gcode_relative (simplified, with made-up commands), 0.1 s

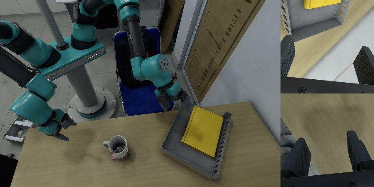R 628 -254 890, 32 23 -92, 59 -80 1, 58. L 881 137 978, 66 7 -74, 71 24 66, 94. Camera 1015 -188 1509, -43 39 -81, 66 75 1

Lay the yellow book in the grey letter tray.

M2
